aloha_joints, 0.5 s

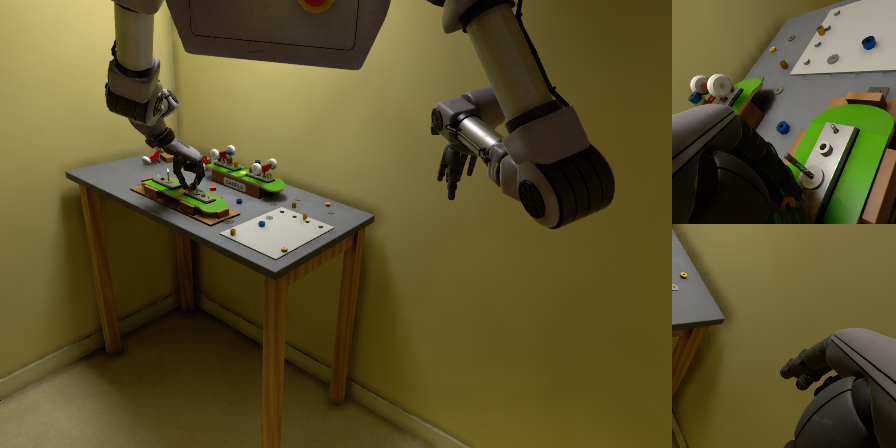R joints -36 30 139 9 -65 24, 306 -329 1006, 0 0 -100, 100 0 0, 96, tips 15 -12 123, 26 105 124, 5 106 125, -16 106 122, -40 102 103. L joints 28 20 52 55 -75 -85, 524 365 846, 1 0 -100, -43 90 0, 5, tips 16 -36 124, 21 -56 126, 5 -55 125, -11 -40 59, -27 -38 54. Torso joints 764. Base. Camera -693 -130 1348, 90 4 -43, 9 -99 8
[0.483, 0.355, 0.900, 0.967, -1.306, -1.486, 0.05, 0.016, -0.036, 0.124, 0.021, -0.056, 0.126, 0.005, -0.055, 0.125, -0.011, -0.040, 0.059, -0.027, -0.038, 0.054, -0.623, 0.516, 2.429, 0.162, -1.127, 0.426, 1.00, 0.015, -0.012, 0.123, 0.026, 0.105, 0.124, 0.005, 0.106, 0.125, -0.016, 0.106, 0.122, -0.040, 0.102, 0.103, 0.764, 0.000, 0.000, 0.000]

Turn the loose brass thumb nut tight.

[0.562, 0.347, 0.776, 0.955, -1.365, -1.622, 0.00, 0.015, -0.043, 0.122, 0.021, -0.051, 0.124, 0.005, -0.053, 0.124, -0.011, -0.041, 0.057, -0.027, -0.039, 0.052, -0.622, 0.516, 2.429, 0.164, -1.129, 0.426, 1.00, 0.015, -0.012, 0.123, 0.026, 0.105, 0.124, 0.005, 0.106, 0.125, -0.016, 0.106, 0.122, -0.040, 0.102, 0.103, 0.764, 0.000, 0.000, 0.000]
